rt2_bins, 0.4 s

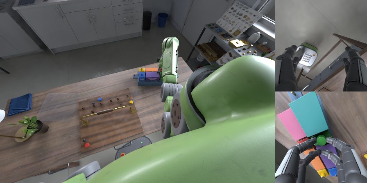R 476 -469 124, 3 3 -100, -65 76 0, 20, tips 18 -16 147, 18 19 146, -18 6 143, -18 -6 143. L 63 598 124, 0 0 -100, 89 45 0, 126, tips 18 74 147, 18 -74 147, -18 -74 147, -18 74 147. Base. Head -30 60. Camera 88 -31 775, 43 -25 -87, -50 -87 0

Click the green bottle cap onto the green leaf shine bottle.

0 128 127 139 128 128 128 246 128 129 128 128 128 128 128 129 128 128 128 128 128 128 128 128 128 128 0 128 128 128 128 128 128 128 128 128 128 128 128 128 128 128 128 128
